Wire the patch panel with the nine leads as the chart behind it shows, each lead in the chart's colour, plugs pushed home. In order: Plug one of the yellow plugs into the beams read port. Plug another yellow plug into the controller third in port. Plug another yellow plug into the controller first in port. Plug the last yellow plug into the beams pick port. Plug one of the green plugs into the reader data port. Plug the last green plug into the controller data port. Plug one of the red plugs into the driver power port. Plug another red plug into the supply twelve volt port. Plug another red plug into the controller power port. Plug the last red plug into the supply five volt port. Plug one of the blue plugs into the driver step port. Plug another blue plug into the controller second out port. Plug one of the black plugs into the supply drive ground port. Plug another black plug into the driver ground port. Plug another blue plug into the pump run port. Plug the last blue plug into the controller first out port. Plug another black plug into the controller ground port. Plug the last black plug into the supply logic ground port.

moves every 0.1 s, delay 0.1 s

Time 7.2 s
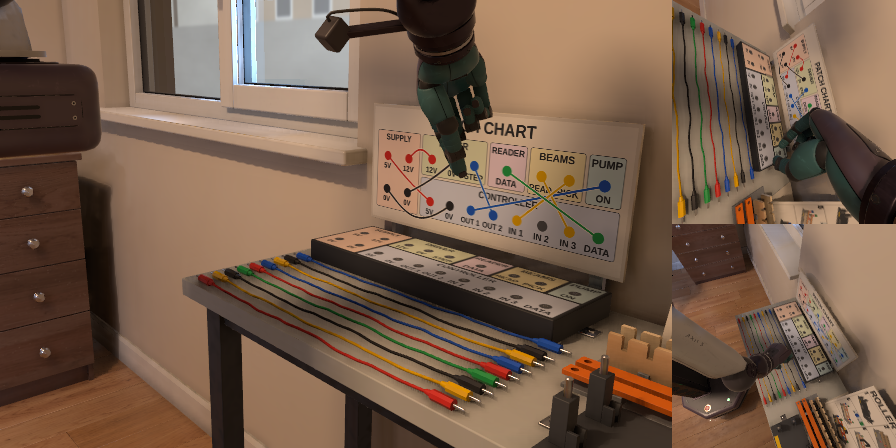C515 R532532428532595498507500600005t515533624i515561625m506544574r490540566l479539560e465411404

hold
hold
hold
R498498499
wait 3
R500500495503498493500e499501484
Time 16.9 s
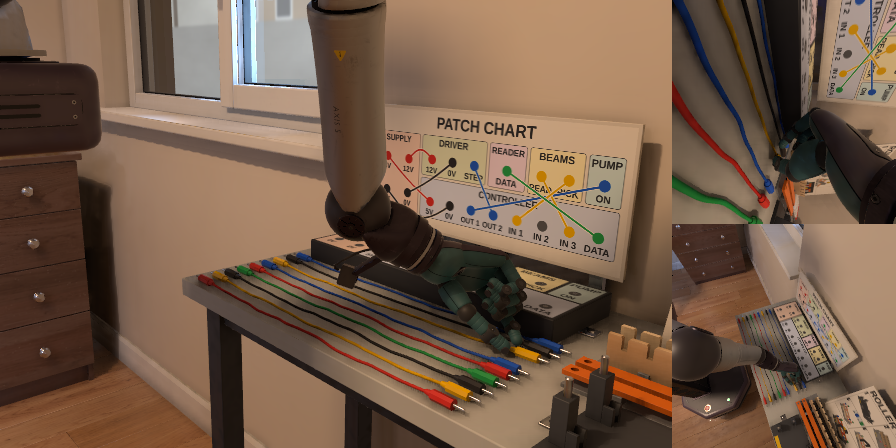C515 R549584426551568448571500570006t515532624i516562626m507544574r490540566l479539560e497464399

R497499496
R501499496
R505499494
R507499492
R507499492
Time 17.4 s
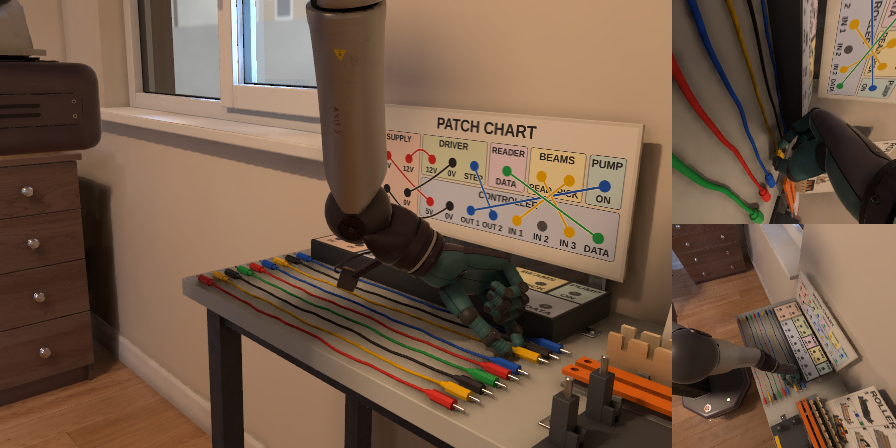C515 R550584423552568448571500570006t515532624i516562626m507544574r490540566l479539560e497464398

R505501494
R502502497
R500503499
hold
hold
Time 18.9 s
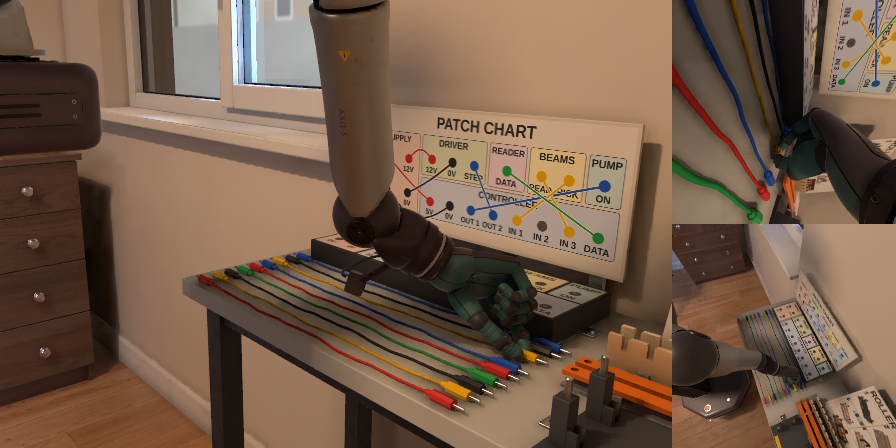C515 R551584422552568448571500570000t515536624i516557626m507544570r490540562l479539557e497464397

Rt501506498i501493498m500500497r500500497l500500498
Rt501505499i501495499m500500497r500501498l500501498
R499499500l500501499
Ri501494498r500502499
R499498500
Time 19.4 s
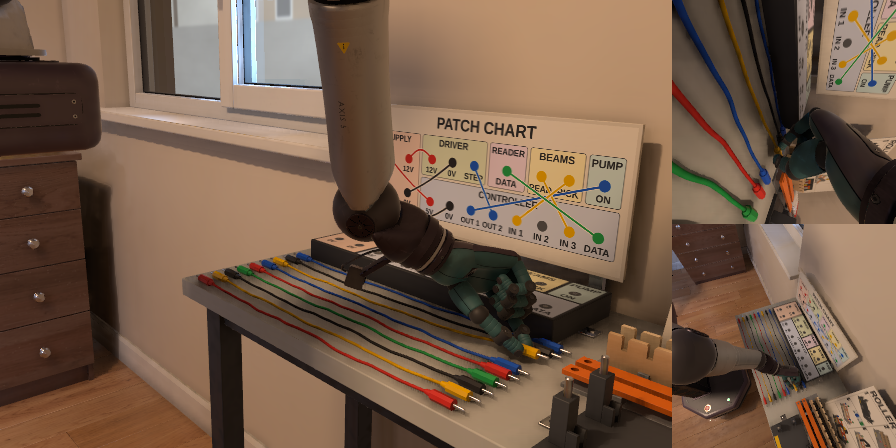C515 R551583422551568448571500570001t515535624i516557626m507544566r490541559l479540553e496463397

R500490502501500499500
R502480505503500497500e496486495
R505473512506502494500e496487494
R508472520509503491500
R511477526511504488500
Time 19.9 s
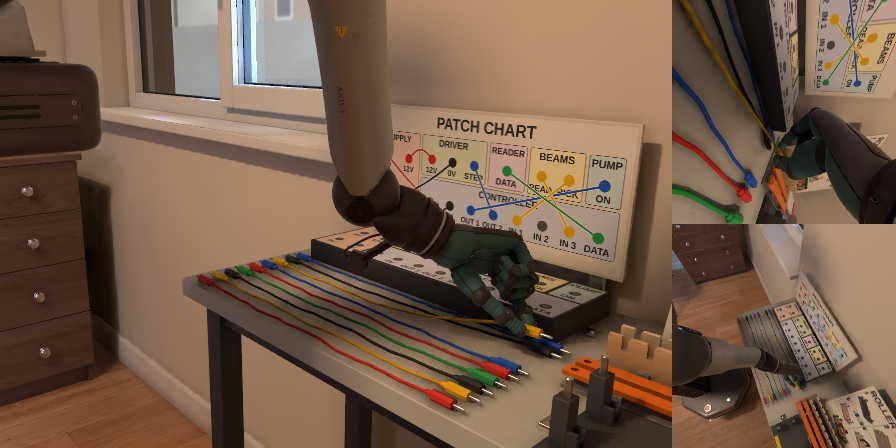C515 R553576424554568450572494569001t515535624i516557626m507544566r490542559l479541553e495459396

R511486527511504487500
R509500523509503489500
R507509516506502492500
R503510508
R501505503502501498500
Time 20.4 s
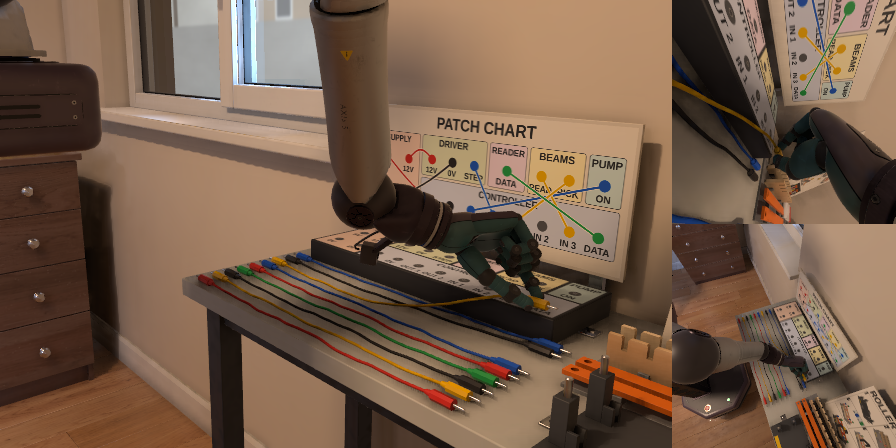C515 R558574435562566457572473563001t515535624i516557626m507544566r490542559l479541553e497467399

R499501501
hold
hold
hold
R499501499
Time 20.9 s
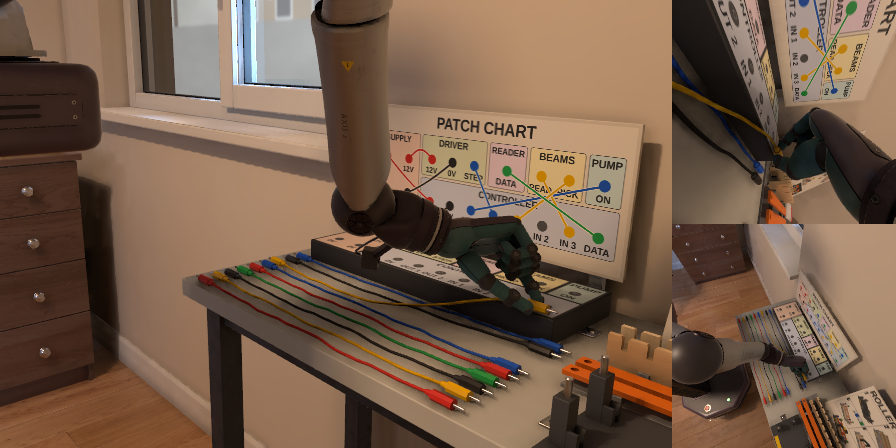C515 R558575435562566457573472563001t515535624i516557626m507544566r490542559l479541553e497467399

R500503499t501505499i501496499m500500501r500500501l500500501
R500505499
R500504500i500496499m500500502
R499503500r500500501
Rt501504499i500496499l500499501e500504497
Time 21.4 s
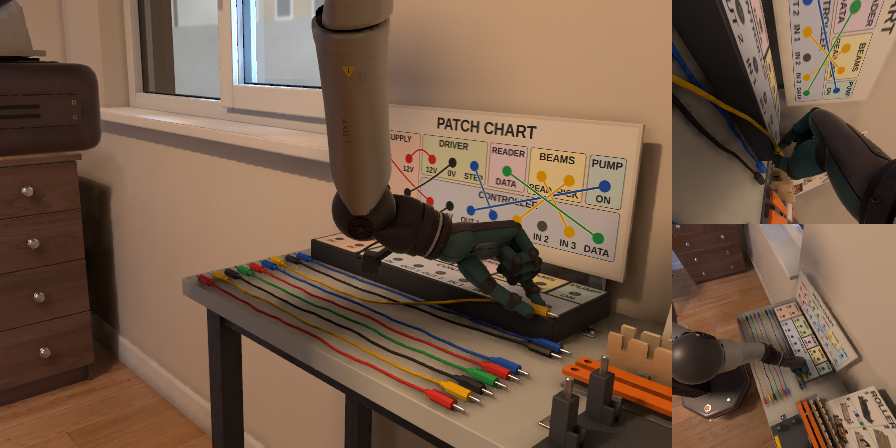C515 R558576435562565457573472563001t515535624i516558626m507544568r490542560l478541554e497469399

Rt502503499m500500501r500499501
Rt502502499m500500502r500499502l501499501
Ri501496499l501500501
R499499500500500501500t502504499i501495498l500500502
R499491502503500505500t503509498i502491497l500500501
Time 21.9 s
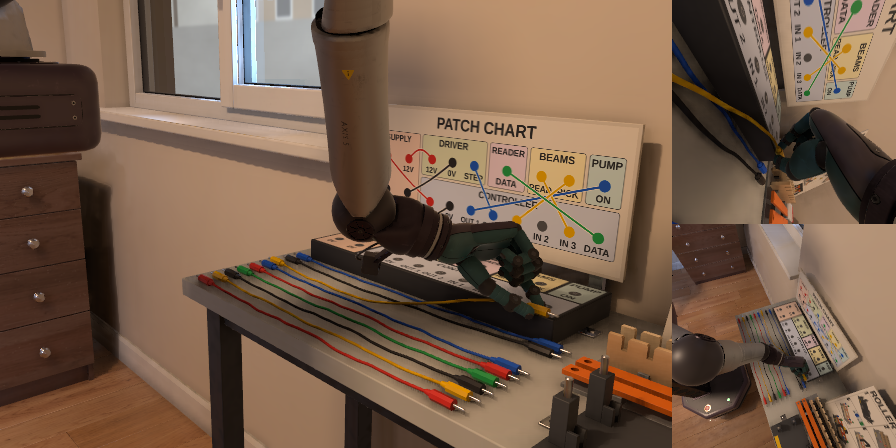C515 R558576435562565457573472563001t514535624i516558626m507544570r490541562l479540556e497470398

R499483505507501510500t503512497i502488496m500500497r499501498l500501498
R501478507511503514500t502511497i501490497r500500497
R502480508513504516500t501507498i501493498m500500497r500500497
R503483508513505517500t501505498i501495498m500500497r500501498l500501498
R504484509513507516500t501507498i501493498m500500498e492476493
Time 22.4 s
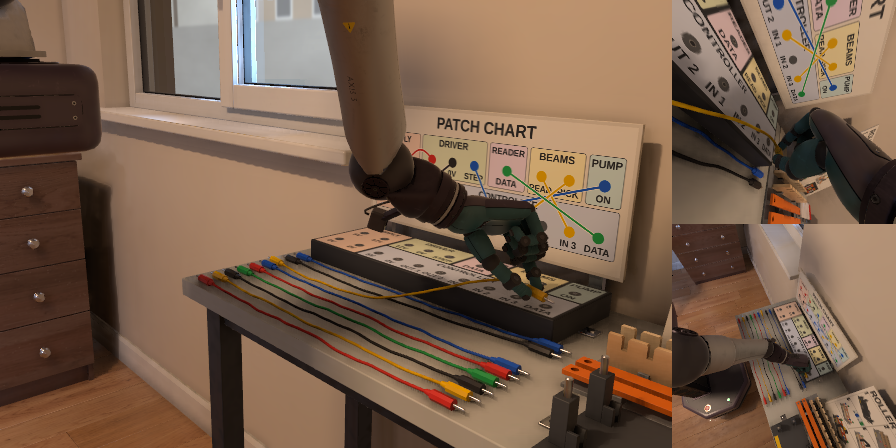C515 R558570438546582466580479556001t516535624i516557626m507544566r490541559l478541554e494457395

R504485509513508516500t501508498i501492498
R504487510514510515500t501507498i501493498r500501499
R504489511513511514500t501506498i501494498
R504489512513512513500m500500501r500500501
R504490512512514512500l501499501
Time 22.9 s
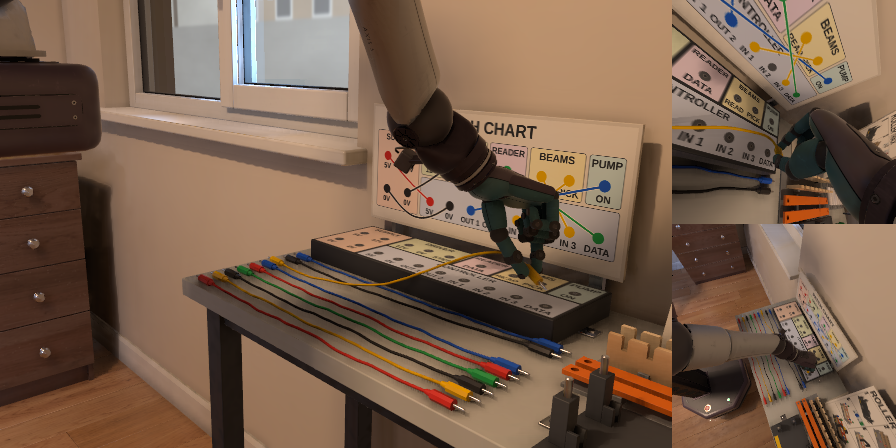C515 R559566443523595477590488541001t516535624i516557626m507544565r490543558l478541553e492450395

R503491512512515511500
R503492513511516510500e499492515
R503493513511517509500e500497511
R502494512510518507500m500500501
R502495512510519506500
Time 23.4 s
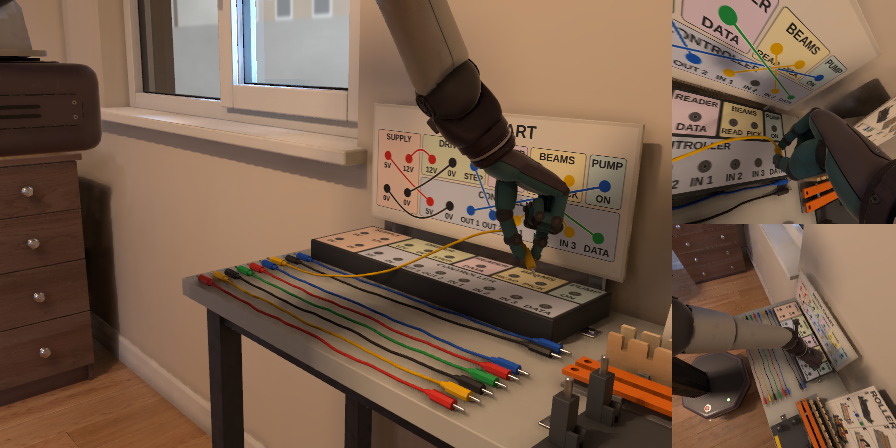C515 R560562450502600493599499514001t516535624i516557626m507544566r490542559l479540554e491446402

R501495512509519504500
R501496512509520503500
R501497512509520501500
R500497512509520500500
R499497512509520498500
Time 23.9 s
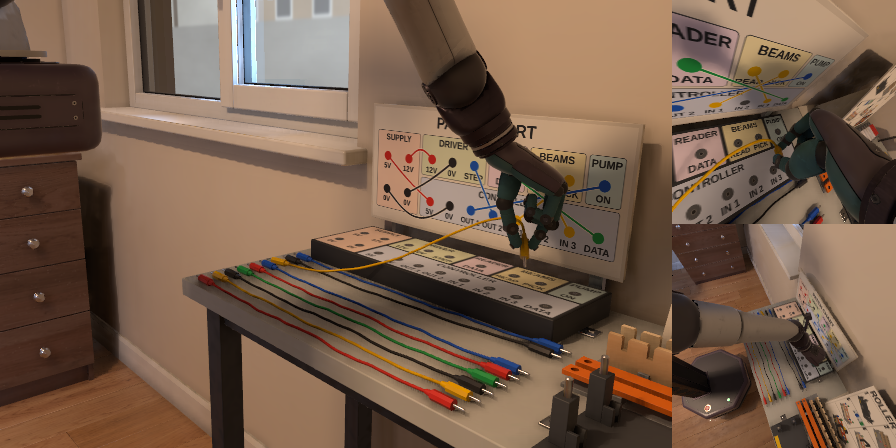C515 R561561455498600506599503487001t516535624i516557626m507544567r490542559l479540554e492447404

R499497511509520497500
R499498510509520496500
R499499510509519495500e503506506
R499500509510519494500
R498500508510518493500
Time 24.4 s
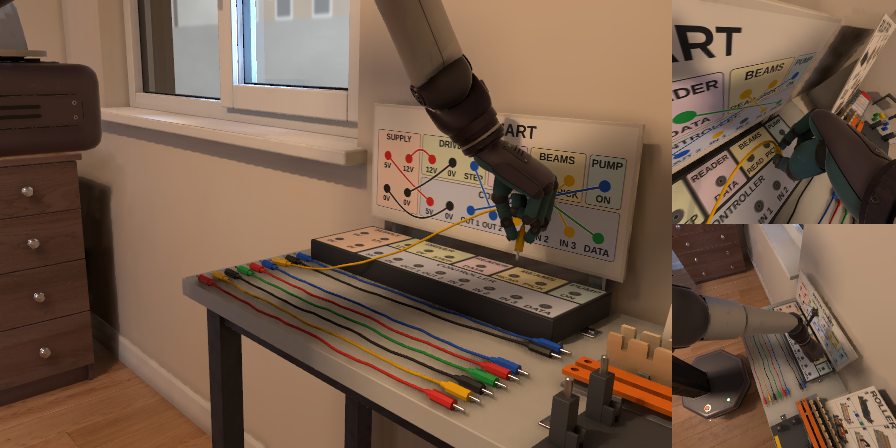C515 R561560461509597521589502455001t516535624i516557626m507544567r490542559l479540554e493449408

R498501509510518492500
R497501509509518491500
R497502509510517490500
R497502507510517489500
R497503507510516489500
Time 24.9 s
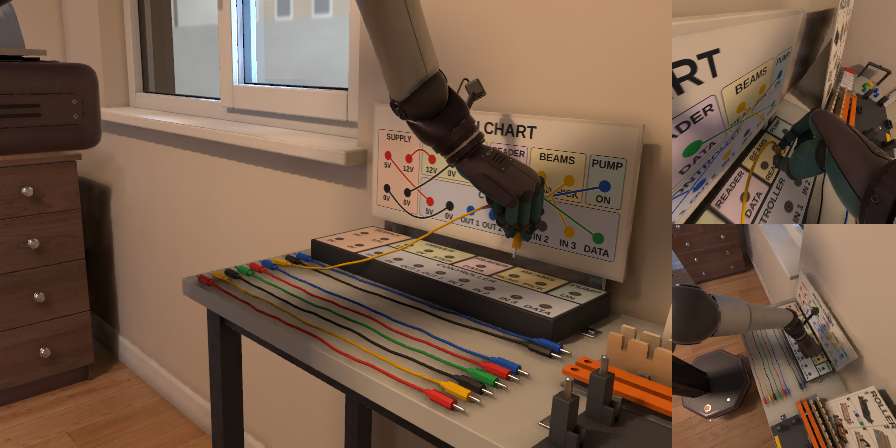C515 R561561465526592530576499435001t516535624i516557626m507544567r490542559l479540554e494451412

R497504507510516488500
R498506506511515488500
R497508506511515487500
R498511505510513488500
R497514504508511489500
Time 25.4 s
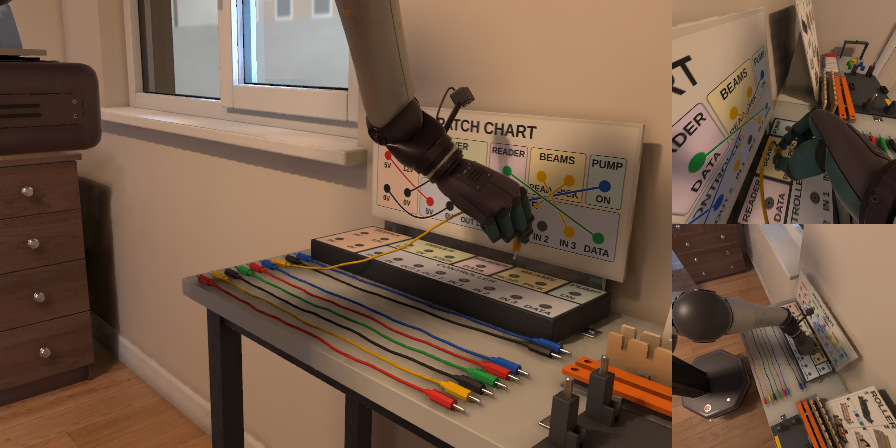C515 R562564468552578535557499418001t516535624i516557626m507544567r490542559l479540554e496460417

R498511502
hold
R500500499501501499500
hold
hold
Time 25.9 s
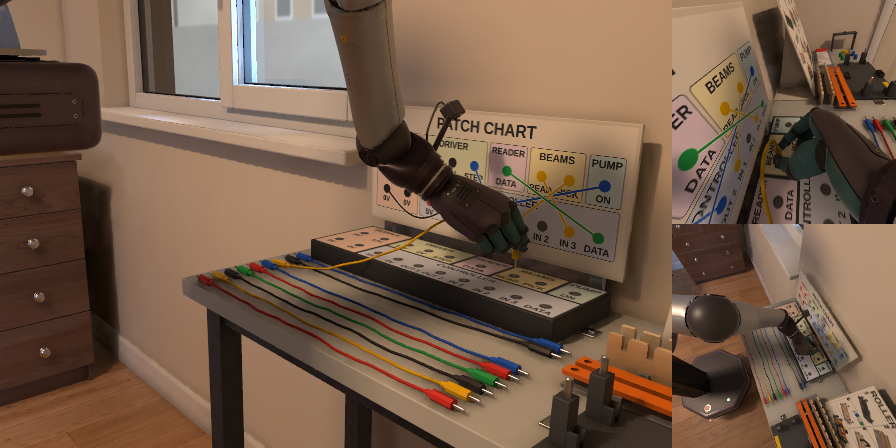C515 R562566469558573535552500414001t516535624i516557626m507544567r490542559l479540554e497464420

hold
hold
R498502499
R498504499499500500500t500506498r500499500
R498506499498500499500
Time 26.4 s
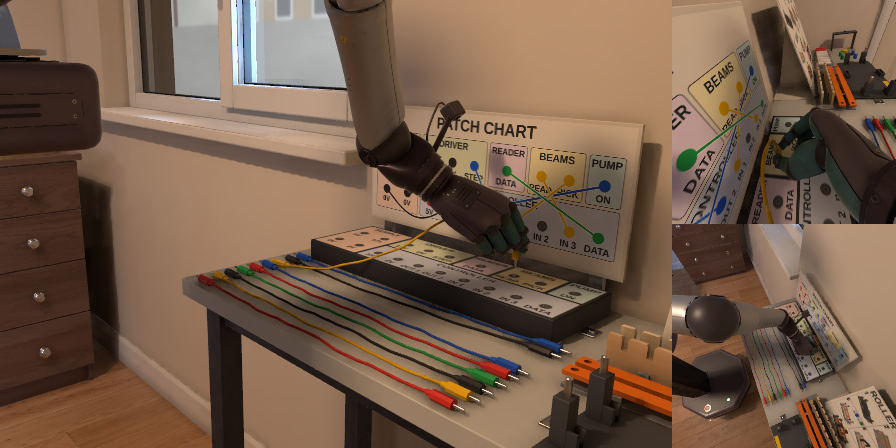C515 R561567468558573535552500414001t516535624i516557626m507544567r490542559l479540554e497465420

R499506499
R499505499
R499503499
R499502499
R499503499
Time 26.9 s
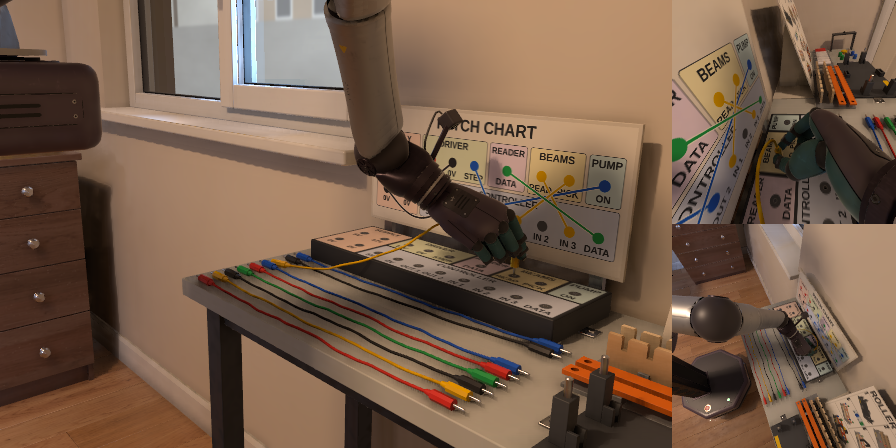C515 R561570468559573534552498414001t515535624i516557626m507544567r490541559l479540554e497466421

hold
hold
hold
hold
R500500500
Rt501510498i501490497
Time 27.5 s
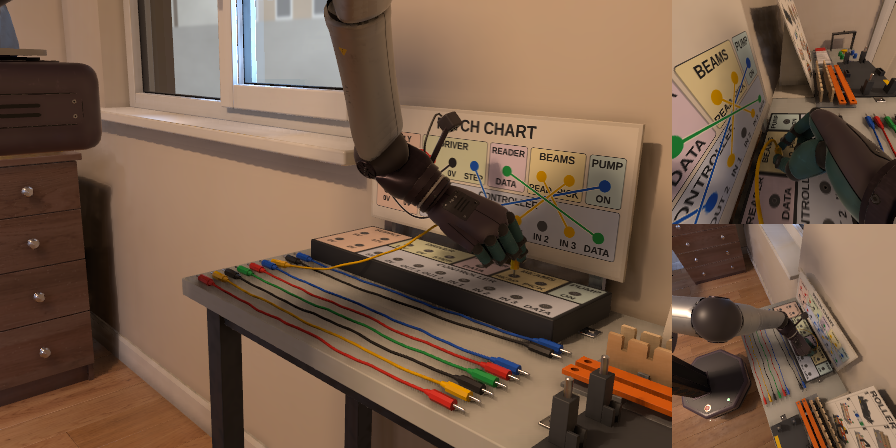C515 R561570468559573534552498414001t515535624i516557626m507544567r490541559l479540554e497467421

R499501501t501515495i502485494m500500499r500501499
R498503501t502517495i503484494m500500498r499501498l500501499
R498506501t502520493i504480492m500500497l500501498
R498509501t502523490i504478490r500501498e501510500
R498511501t502526488i502474487m500501498r500501498
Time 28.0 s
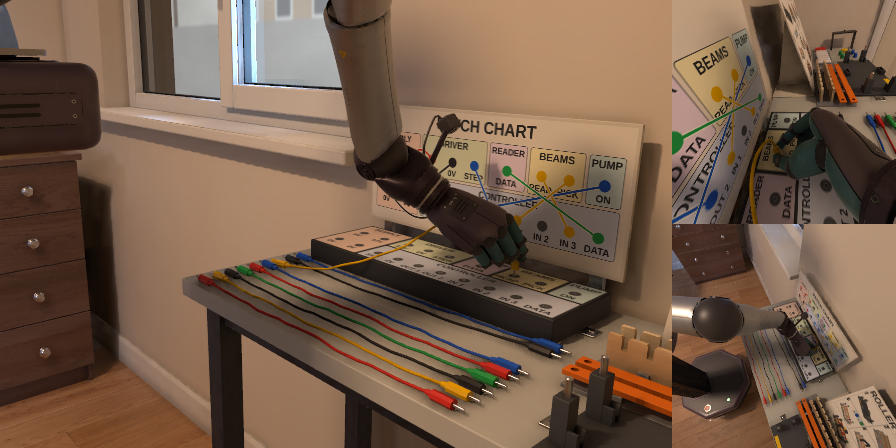C515 R561571469559573534552498414000t517537624i522556626m507544564r490542557l478541552e497468422

R498511500t502528487i499471485l500500499
R498512500t504530486i504467482
R497511501t504531484i506466481
hold
hold
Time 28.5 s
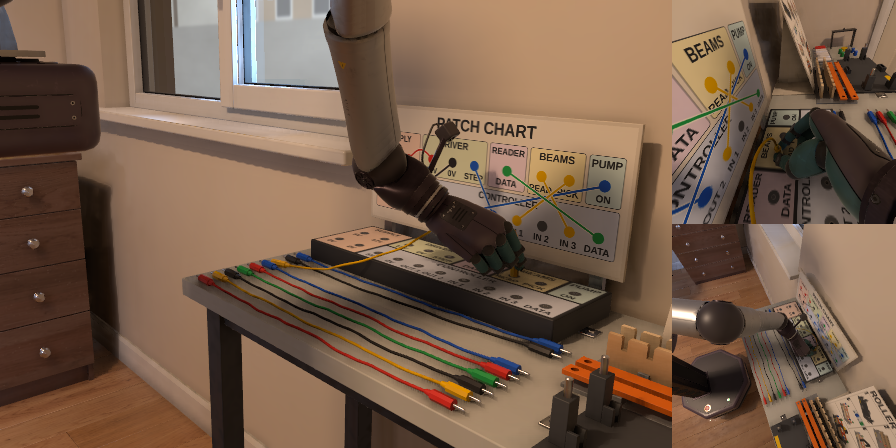C515 R561574469560573534551498414000t516538623i517557626m507545563r490543556l478541551e498471422

hold
R498506501
Rt502524489i504473487
R499503500t501508497i501490497
R500499498t500499500i500501500
R500497498t500497500i499503500
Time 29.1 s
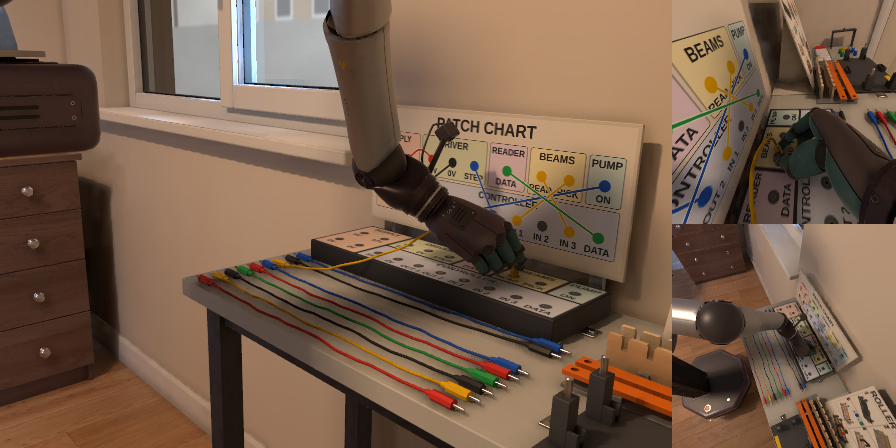C515 R561574468559573534551498414000t516537623i517559626m507545563r490543556l478541551e498470422

R498493497t500496500i500505500
R494485495t499495500i499504499m500498503r500498503l500500503
R490477494t499497500i499501499m500499503r500497504l500499503
R482468493501497499500t499499501m499499507r500498506l501497504
R476463494501492498500m499500506r500499505l501498503
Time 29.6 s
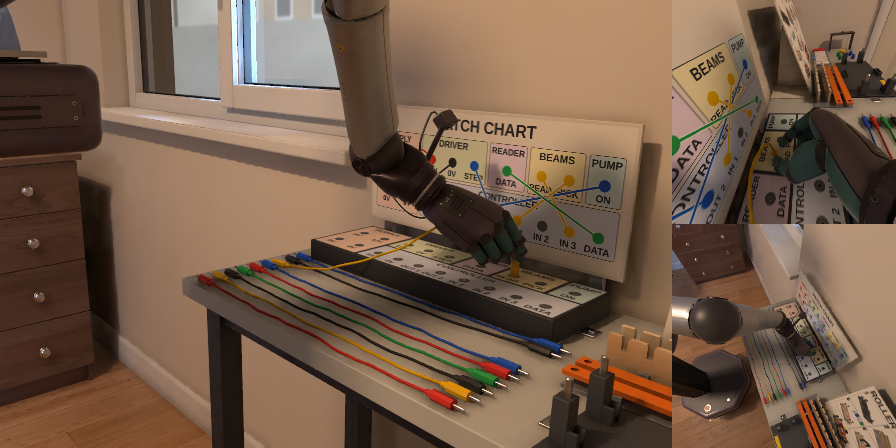C515 R559568467559573534552498414007t515532624i516563625m507544566r490541560l478541554e497466420

R470464497502487497500i500499500m500500504r500499503e492462479
R468469502502482496500m500500502r500500502l500500502e492469478
R469478506502480495500m500500502r500500502
R470484508502478495500m500500502l500500502
R471490510502478495500m500500502r500500502
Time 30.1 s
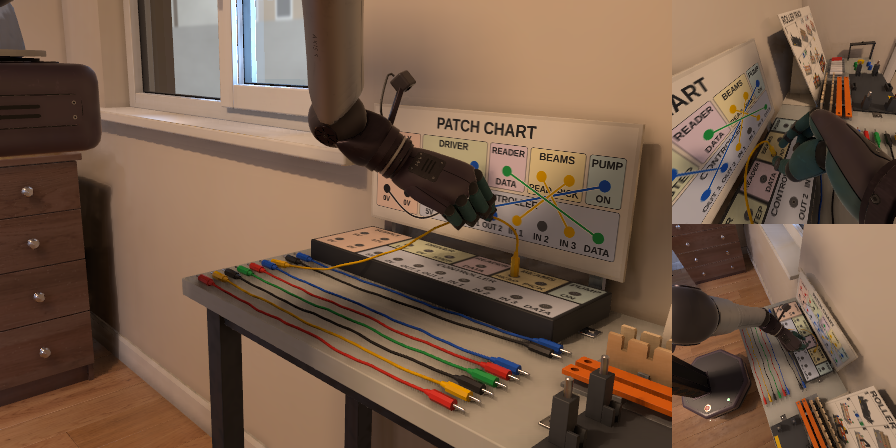C515 R546555468553569549570497429006t515532624i516562625m506543572r490540565l478539557e494451411

R471493511501478496500m500500502l501500502
R472496513501478496500
R472498513500478496500
R473500513500478496500
R472502514499477496500
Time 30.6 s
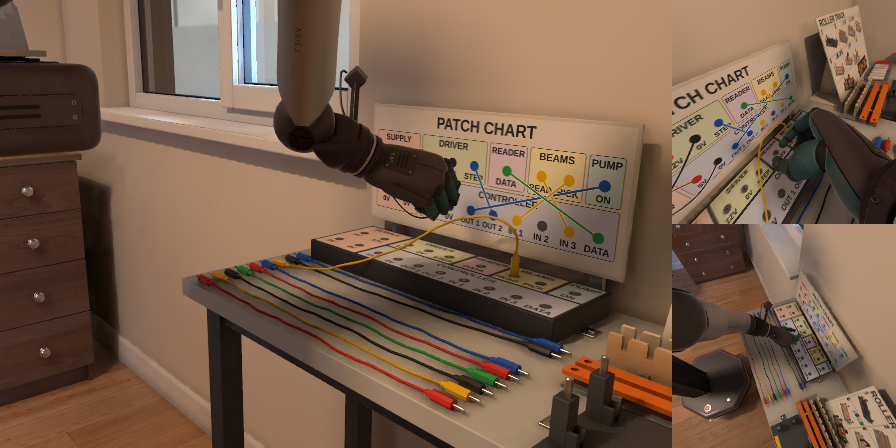C515 R533552474538566565589492456006t515532624i516562625m506543574r490540566l479539560e493448406

R472503515498477497500
R473505515498478497500
R472506515498478498500
R472507515498478498500
R472508515497478498500
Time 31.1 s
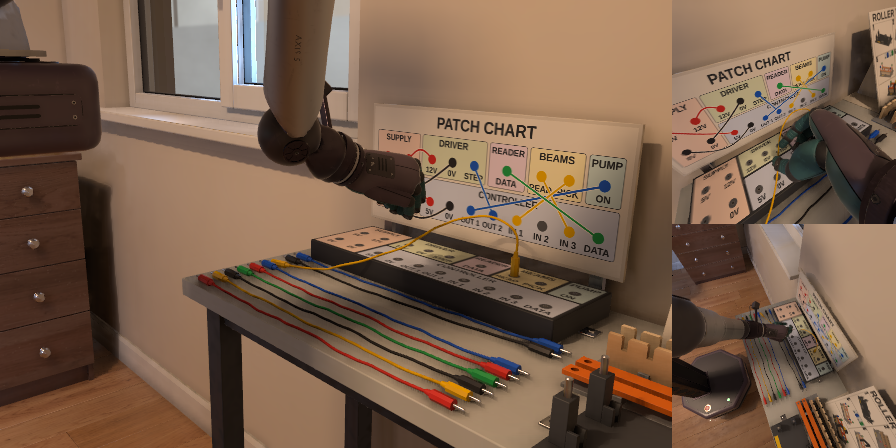C515 R520554481517566573599487489006t515532624i516562625m506543574r490540566l479539560e493449404

R472509516496478498500
R472509516496478499500
R473510516496478499500e502506499
R473511516496478500500
R472512516496478500500
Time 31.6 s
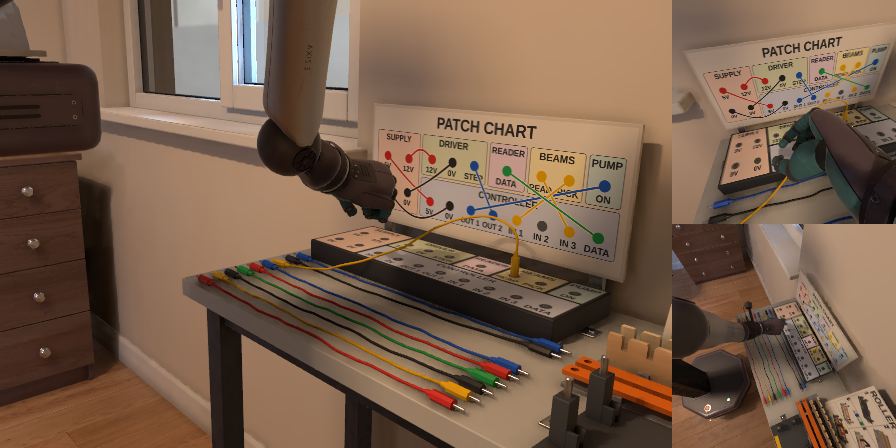C515 R507559488494570571596485523006t515532624i516562625m506543574r490540566l479539560e494451404

R471513516495478500500
R472513516495478501500
R472514516495478501500
R472515515495478502500
R471517515496478502500
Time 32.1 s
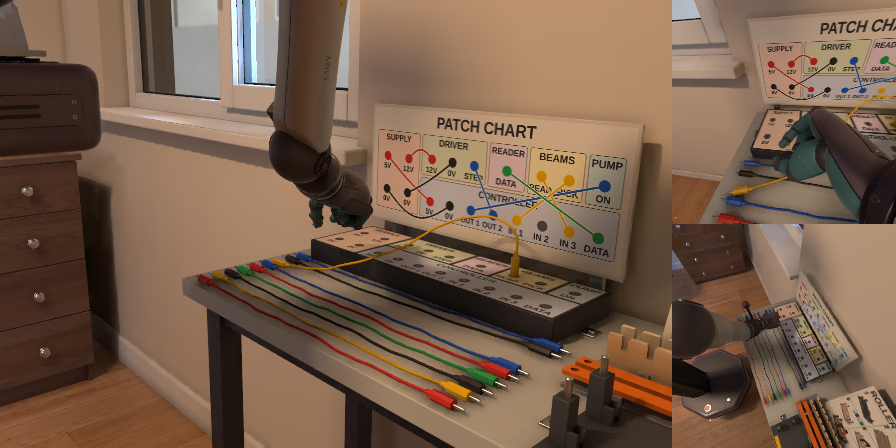C515 R492566496468575558581490558006t515532624i516562625m506543574r490540566l479539560e495455407

R472518515496478503500
R472521515495479503500
R474522514495480503500
R478524510496484503500
R484524507497488502500
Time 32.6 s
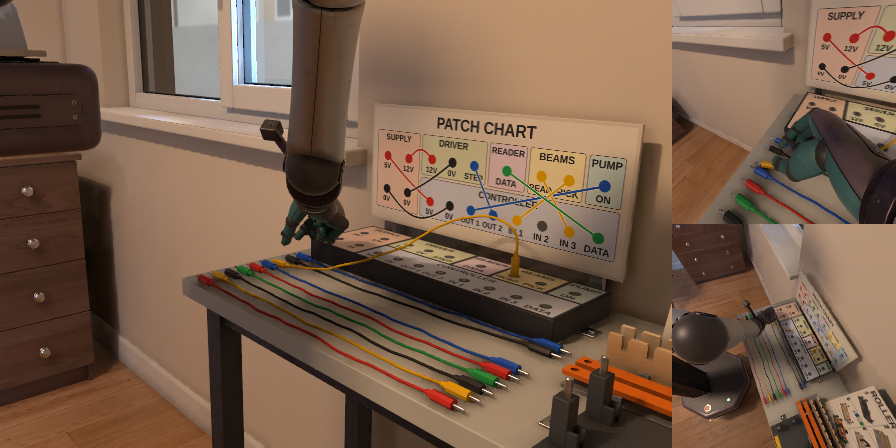C515 R480576501449577539559498580006t515532624i516562625m506543574r490540566l479539560e498466408

R490517503498493501500
hold
R498501500
hold
hold
R505501495500499500500
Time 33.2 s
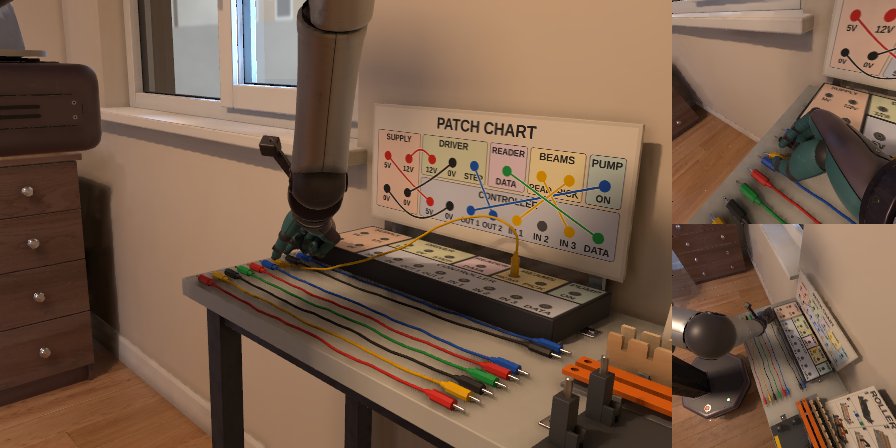C515 R477580502446577535554500584006t515532624i516562625m506543574r490540566l479539560e498469412

R510504491500498500500
R510508491
R505511495
R501509498
R499505500
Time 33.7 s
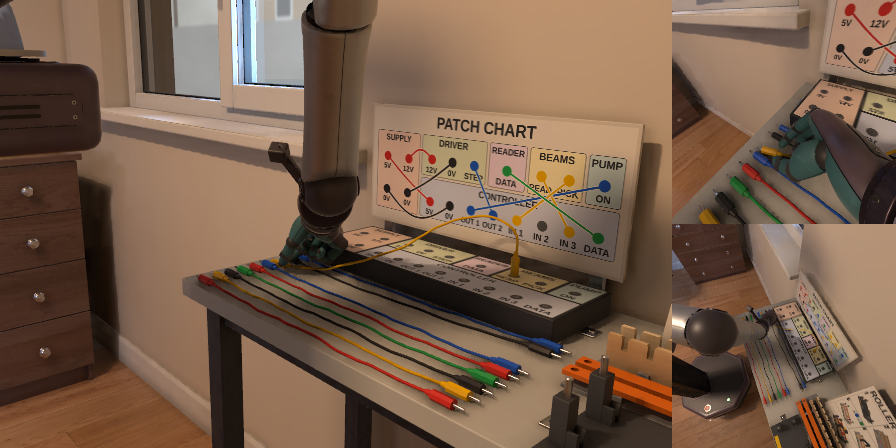C515 R480583500446577534553500585006t515532624i516562625m506543574r490540566l479539560e498469414

R498502499
R496501499
hold
hold
R498500501
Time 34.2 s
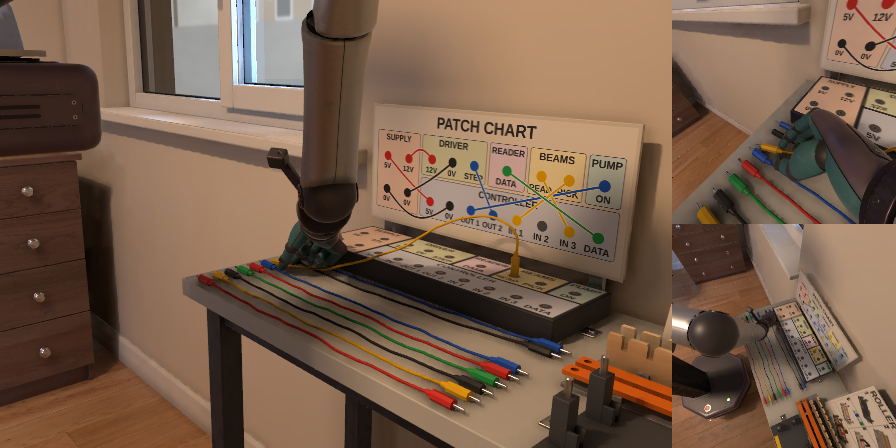C515 R480584500446577534553500585005t515533624i516562625m506543574r490540566l479539560e498470414

R497500502
R494500505e501506497
R492500507t499498500
R494502506
R497504503
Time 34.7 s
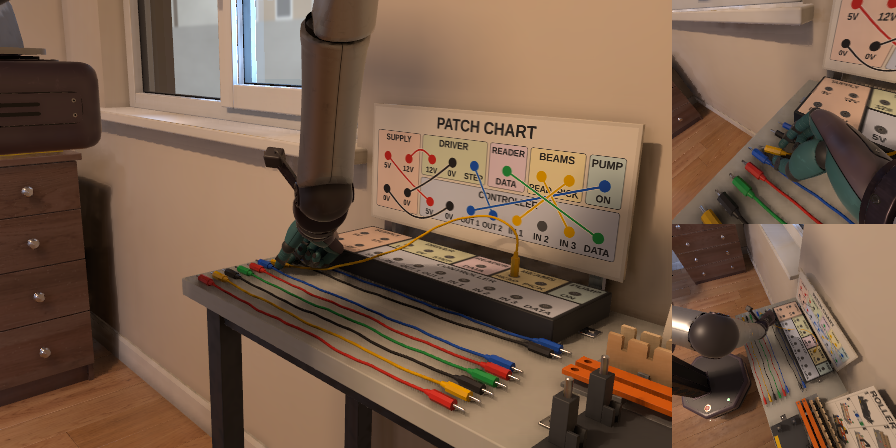C515 R478584501446577534553500585005t515532624i516562625m506543574r490540566l479539560e498471413

hold
Rt498504500i500496500
Rt498504500
Ri500496500
Rt498505500i500495500
